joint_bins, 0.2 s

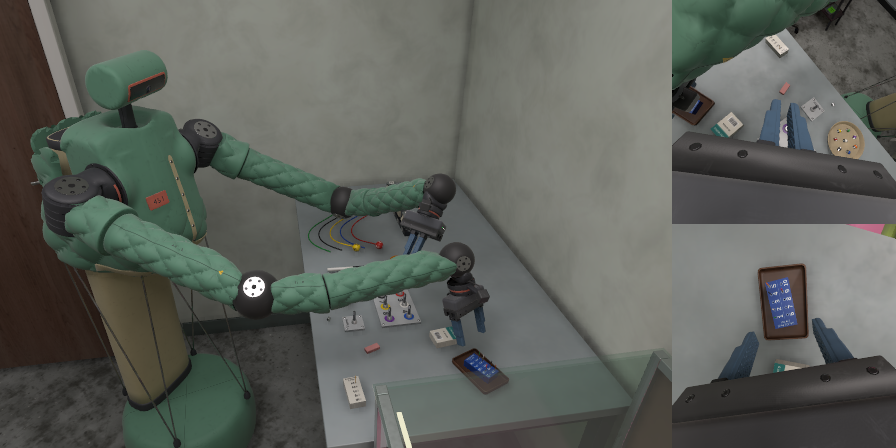R joints 73 -2 -63 45 -142 87 67, 1070 76 101, 32 -17 -93, -45 -89 1, 70. L joints 56 29 -33 85 -86 99 -57, 869 144 243, -15 -69 -71, -98 21 0, 10. Torso joints 689. Camera 1194 -897 988, -40 76 -51, 89 45 -3

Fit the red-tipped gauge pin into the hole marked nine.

132 129 129 133 131 134 129 161 128 128 128 128 128 128 128 24 128
